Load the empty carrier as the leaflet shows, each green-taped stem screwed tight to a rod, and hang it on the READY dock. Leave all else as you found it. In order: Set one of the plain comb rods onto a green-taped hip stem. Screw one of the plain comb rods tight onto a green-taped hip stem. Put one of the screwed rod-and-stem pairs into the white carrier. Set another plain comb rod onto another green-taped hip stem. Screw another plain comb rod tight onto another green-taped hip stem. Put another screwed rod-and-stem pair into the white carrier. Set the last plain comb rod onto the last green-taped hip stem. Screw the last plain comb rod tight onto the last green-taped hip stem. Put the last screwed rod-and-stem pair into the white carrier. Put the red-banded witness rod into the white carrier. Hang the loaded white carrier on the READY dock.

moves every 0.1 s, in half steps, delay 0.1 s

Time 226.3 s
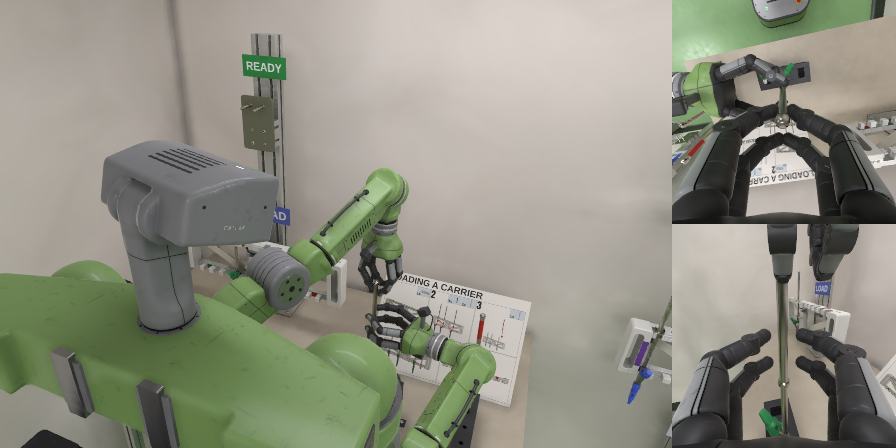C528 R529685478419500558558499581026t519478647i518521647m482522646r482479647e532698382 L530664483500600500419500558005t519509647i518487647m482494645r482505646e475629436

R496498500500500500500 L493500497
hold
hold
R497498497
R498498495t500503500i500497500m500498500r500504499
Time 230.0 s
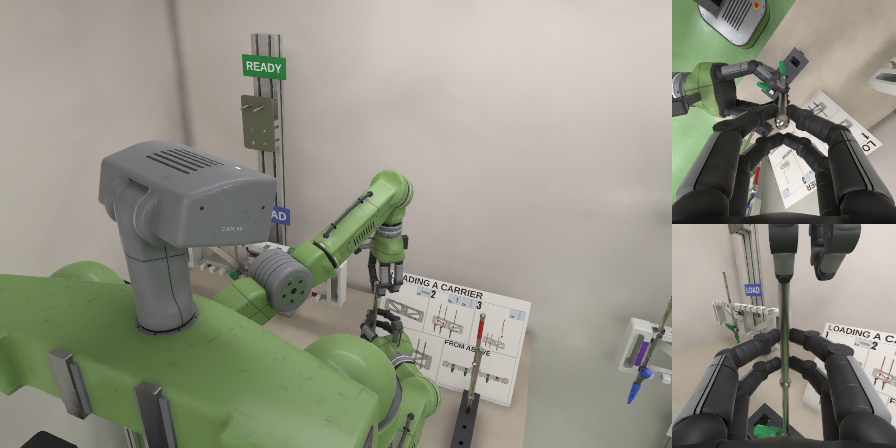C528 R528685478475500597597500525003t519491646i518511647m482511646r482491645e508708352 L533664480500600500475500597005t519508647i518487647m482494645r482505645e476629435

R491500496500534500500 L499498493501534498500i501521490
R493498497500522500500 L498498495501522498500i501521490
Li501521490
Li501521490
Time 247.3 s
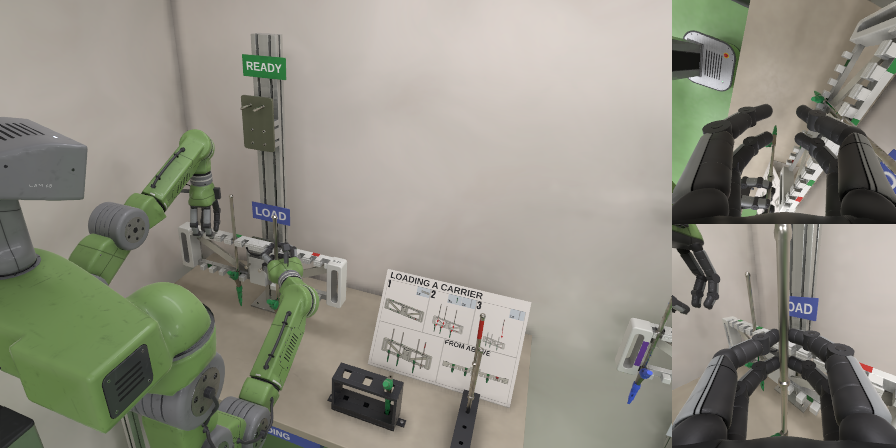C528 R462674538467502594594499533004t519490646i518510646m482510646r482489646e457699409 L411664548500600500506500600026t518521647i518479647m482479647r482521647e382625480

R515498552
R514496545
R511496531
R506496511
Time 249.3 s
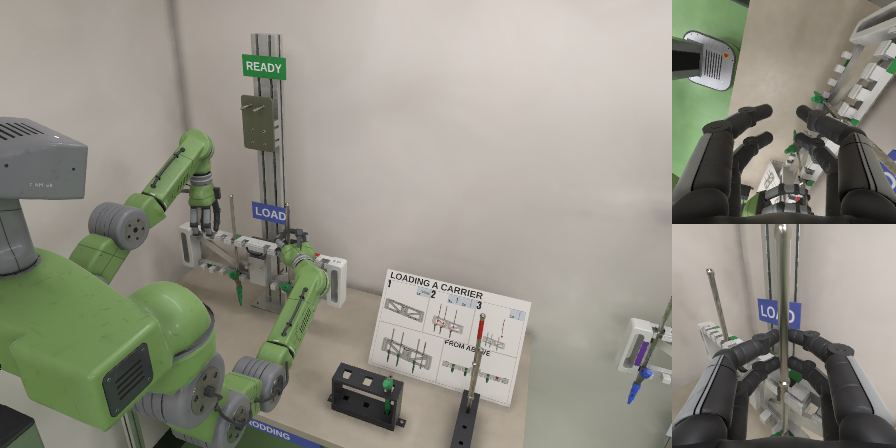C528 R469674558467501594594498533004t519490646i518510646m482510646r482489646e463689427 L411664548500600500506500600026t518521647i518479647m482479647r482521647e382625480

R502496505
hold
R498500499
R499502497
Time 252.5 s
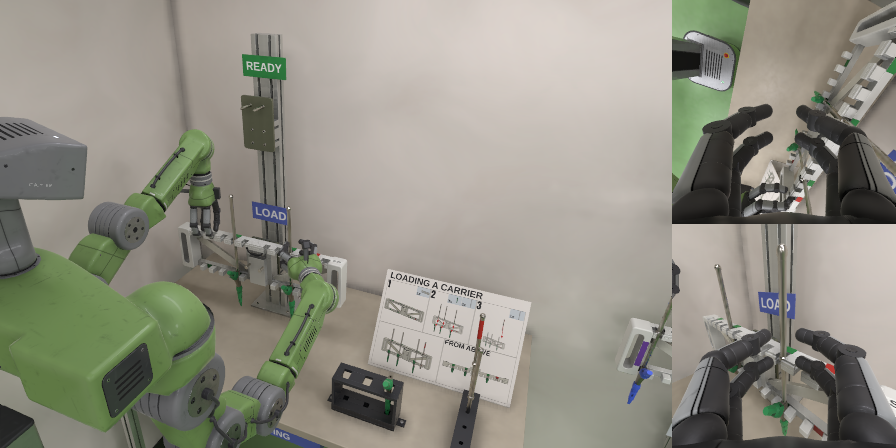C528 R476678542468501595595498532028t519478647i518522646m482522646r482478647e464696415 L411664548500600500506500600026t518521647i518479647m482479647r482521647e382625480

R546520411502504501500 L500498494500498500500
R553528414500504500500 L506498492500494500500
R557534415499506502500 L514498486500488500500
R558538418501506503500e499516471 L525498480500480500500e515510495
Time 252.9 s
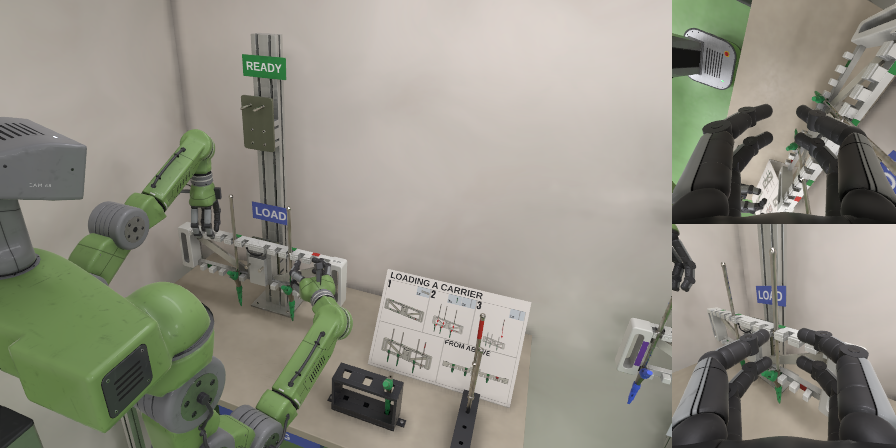C528 R486682526471501596596498529030t519477647i518523647m482523646r482477647e463701405 L412664547500600500503500600026t518521647i518479647m482479647r482521647e382625480

R560538419502506501500e495520455 L533498473500474500500e520514493
R560538419502506501500e494518456 L539498469500468500500e522508489
R558538418502506501500e495516461 L542498467500466500500e523502486
R557538420502506501500e497512466 L543496468500466500500e525498487
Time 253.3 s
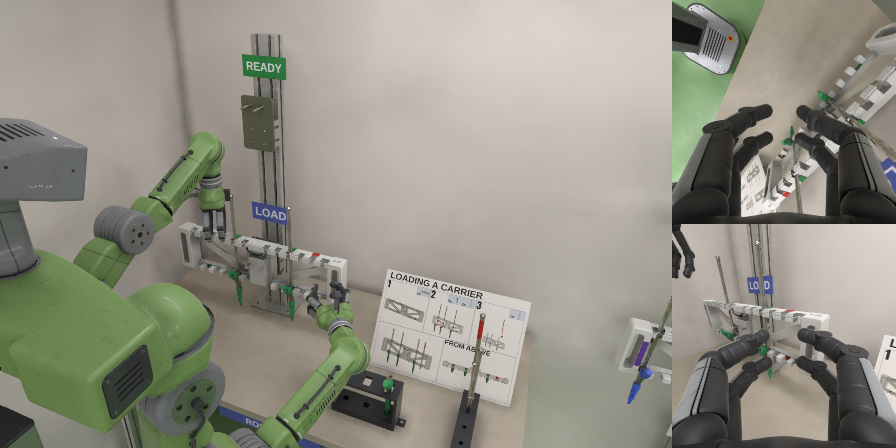C528 R500692507476500597597499524030t519477647i518523647m482523646r482477647e462706392 L421663541500600500480500598026t518521647i518479647m482479647r482521647e387626477

R559540420500508500500e498512469 L544498466500464500500e525496487
R560540419499508502500 L544496466500464500500
R556538422500506500500 L543498468500464500500
R548532431500506500500 L543496468500464500500
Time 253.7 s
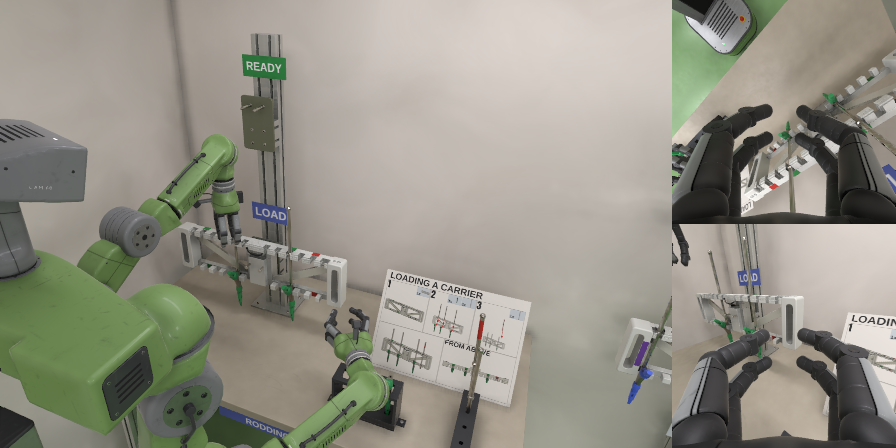C528 R513700490481500598598500519030t519477647i518523647m482523646r482477647e461709385 L431663535500600500455500589026t518521647i518479647m482479647r482521647e392625473

R540526445 L542498467500464500500
R527520461502504501500 L542498467501466498500
R516510476 L539498469501468498500
R505504489 L532496474500472500500
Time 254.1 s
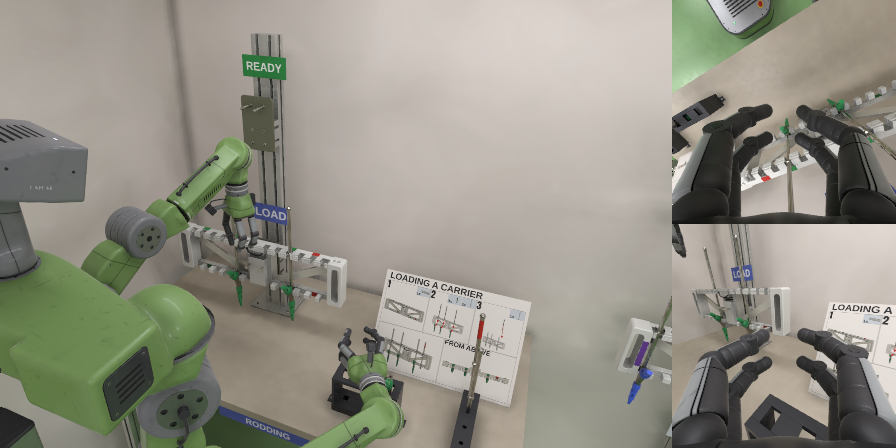C528 R520705482484499599599500516030t519477647i518523647m482523646r482477647e462709383 L440663530500600501436500577026t518521647i518479647m482479647r482521647e396624470

L526496478498476499500
R496498498 L518498483498482499500
L509500489500490500500
hold
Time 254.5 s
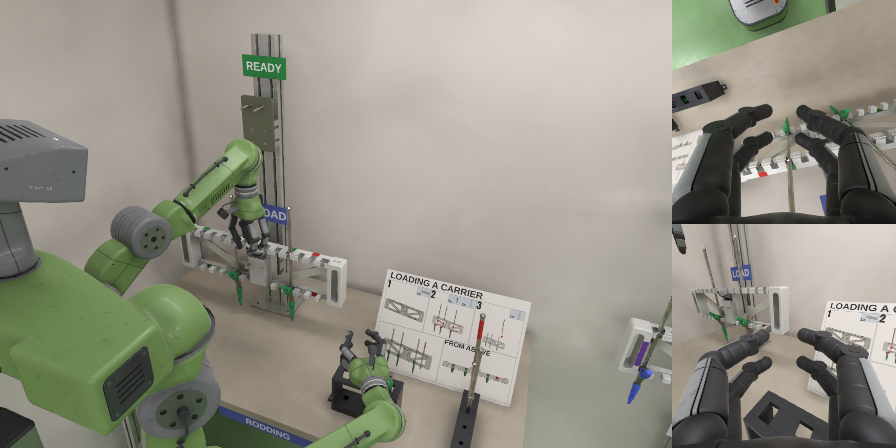C528 R520705481484499599599500516030t519477647i518523647m482523646r482477647e462709383 L446662526500600500424500565026t518521647i518479647m482479647r482521647e399623468

hold
L496498498501500498500
hold
hold
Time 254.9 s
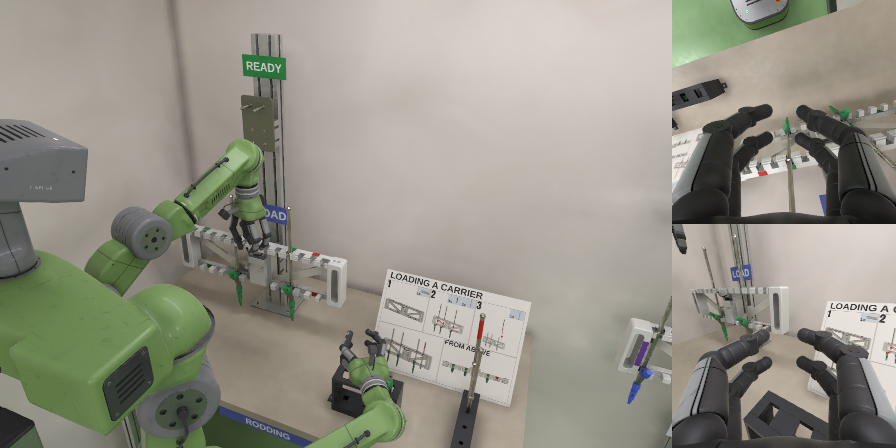C528 R520705481484499599599500516030t519477647i518523647m482523646r482477647e462709383 L447662526500600500424500565026t518521647i518479647m482479647r482521647e399623468

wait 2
R496498500 L494500500
L491500501
hold
L494498498
hold
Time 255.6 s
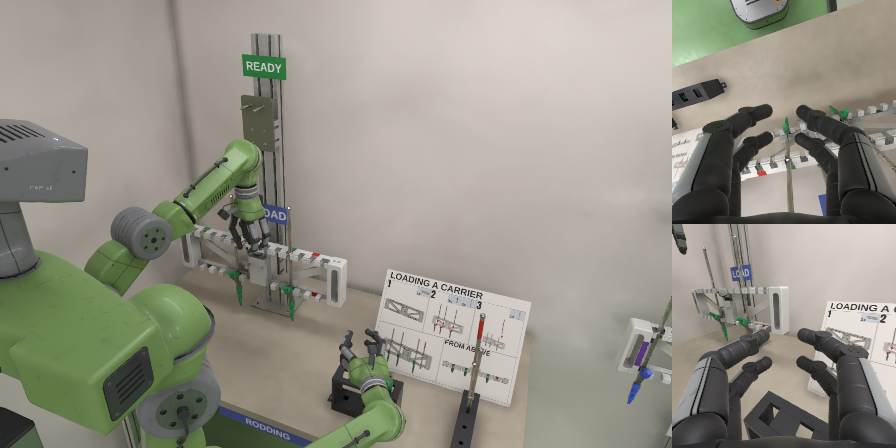C528 R520705482484499599599500516030t519477647i518523647m482523646r482477647e462709383 L446663526500600500424500565026t518521647i518479647m482479647r482521647e399623468

hold
R498498499 B500497500
B500491500
B499482500
B499473499
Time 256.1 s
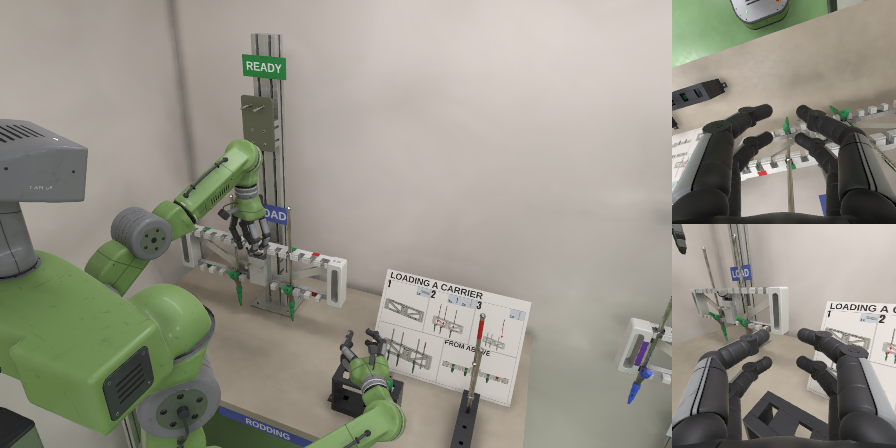C528 R521705481484500599599500516030t519477647i518523647m482523646r482477647e465709381 L447662525500600500424500565026t518521647i518479647m482479647r482521647e403623467

B499464499
B498457498
B498451498
B498447498
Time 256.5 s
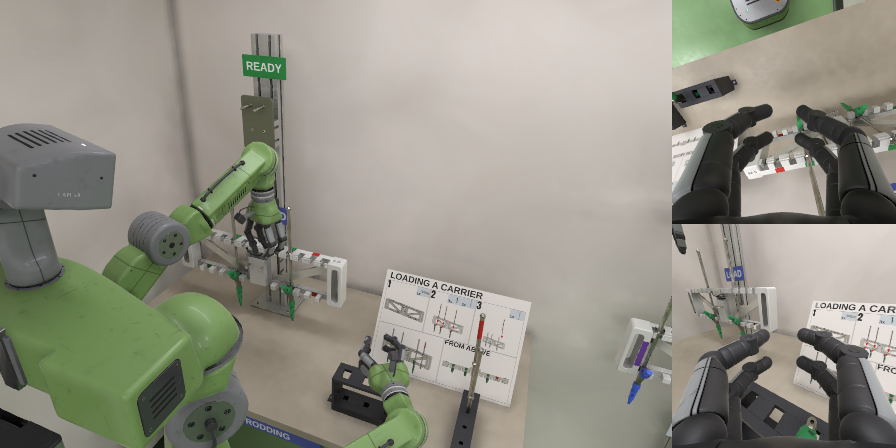C528 R537705474485500599599500515030t519477647i518523647m482523646r482477647e481709374 L463663518500600500424500565026t518521647i518479647m482479647r482521647e419623459

B498444499
B498443498
B498442498
B498443498
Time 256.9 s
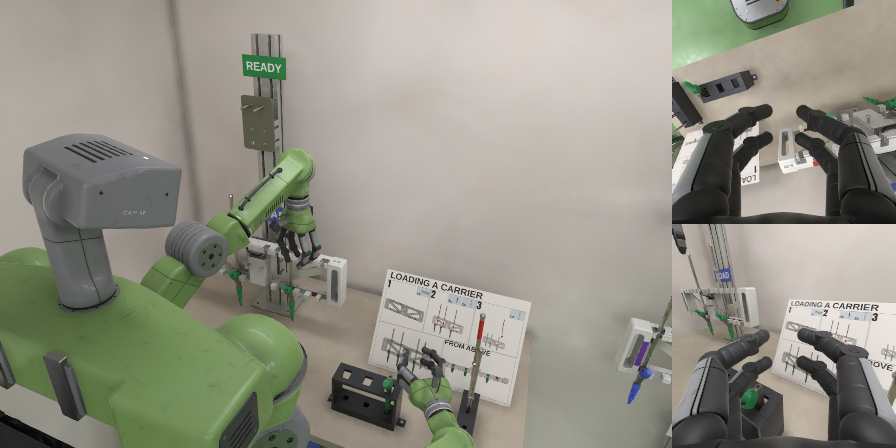C528 R556705464485499599599500515030t519477647i518523647m482523646r482477647e497709366 L483662509500600500424500565026t518521647i518479647m482479647r482521647e436623452

B498446499
B498449498
B498454498
B499461499
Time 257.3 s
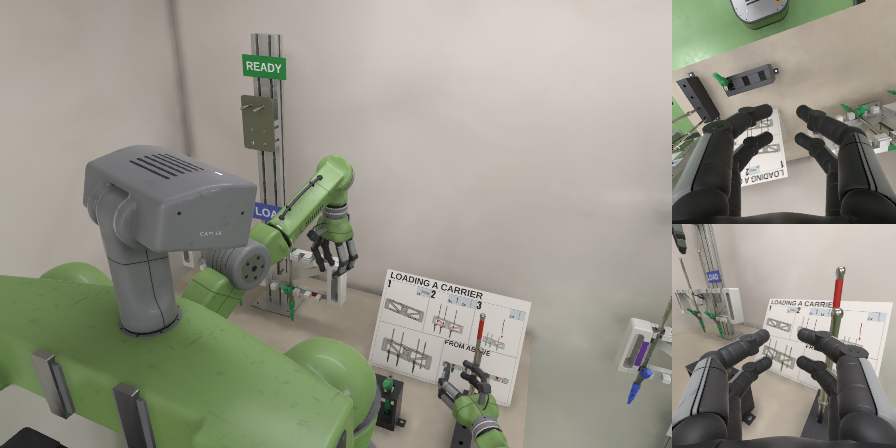C528 R579705454485499599599500515030t519477647i518523647m482523646r482477647e519709356 L505662499500600500425500566026t518521647i518479647m482479647r482521647e457623442

B499469499
B499477499
B500485499
hold
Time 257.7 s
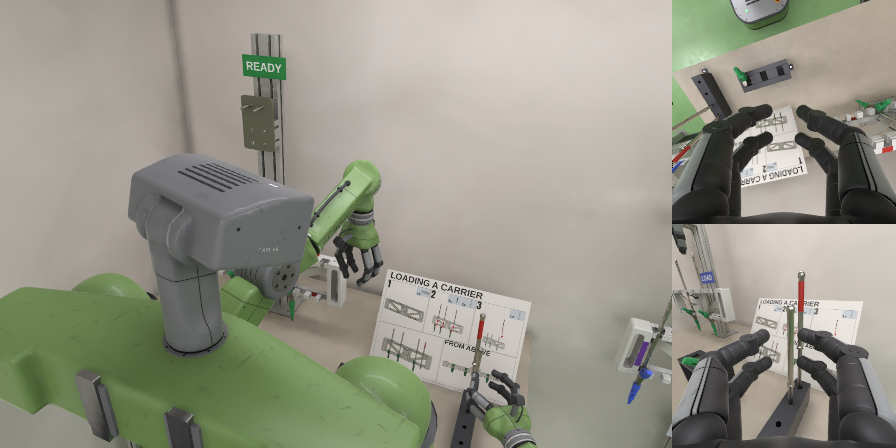C528 R592705447486499599599500514030t519477647i518523647m482523646r482477647e531709350 L519663493500600500425500566026t518521647i518479647m482479647r482521647e470623436

hold
hold
hold
hold
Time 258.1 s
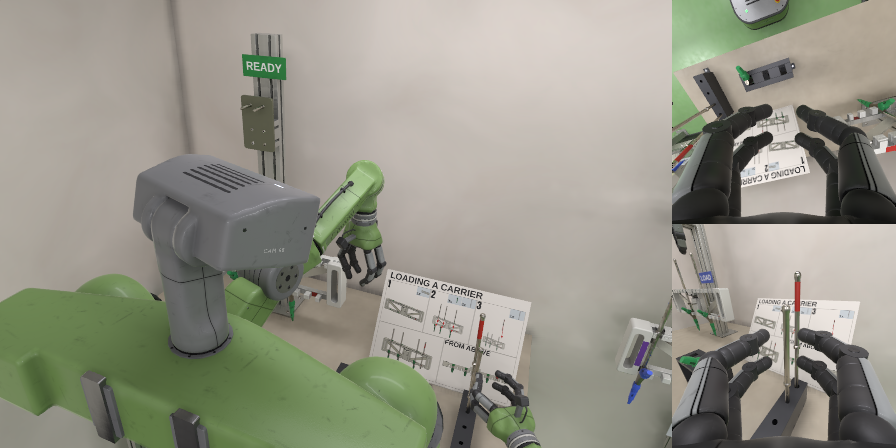C528 R592705447486500599599500514030t519477647i518523647m482523646r482477647e533709349 L519663493500600500425500566026t518521647i518479647m482479647r482521647e472623436

hold
hold
hold
hold
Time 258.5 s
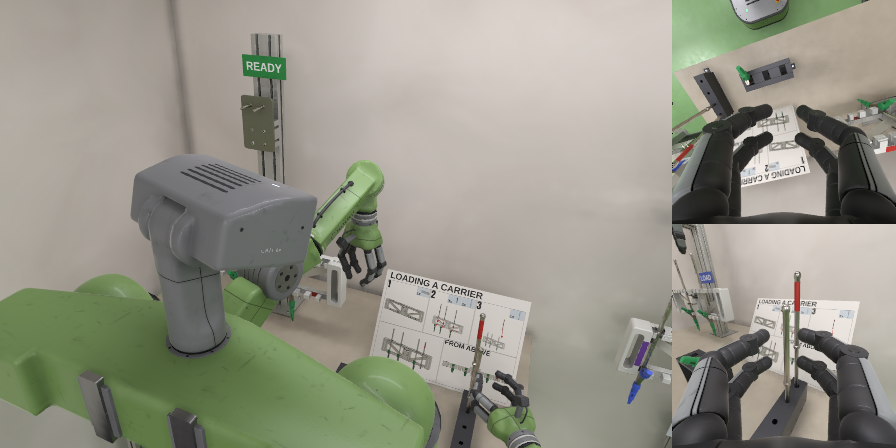C528 R593705447486499599599500514030t519477647i518523647m482523646r482477647e533709349 L520662492500600500425500566026t518521647i518479647m482479647r482521647e472623436

hold
hold
R497512503
R499530508
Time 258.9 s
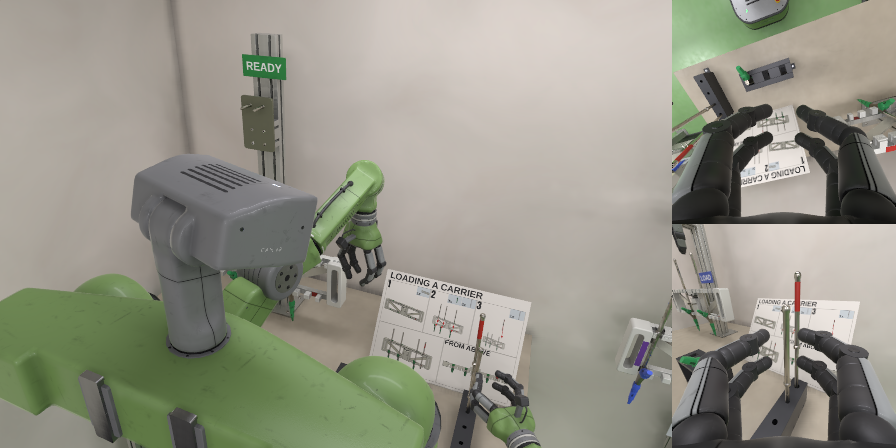C528 R593705447486499599599500514030t519477647i518523647m482523646r482477647e533709349 L519662493500600500425500566026t518521647i518479647m482479647r482521647e472623436

R498550514
R497562523r500501500
R496560531500498500500t500504499i500494499m500495499r500506499
R493548538t500502500i500498500m500498500r500502500
